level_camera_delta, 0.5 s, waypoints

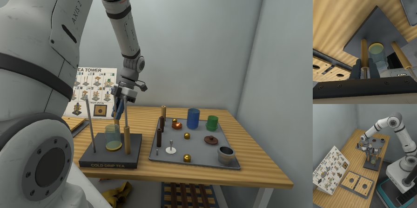R -158 280 581, -32 90 -30, 69 0 -72, 19. Base. Camera 414, 1 37 93, 100 -2 0

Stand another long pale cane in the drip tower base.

R500511499500500500481 B500500500
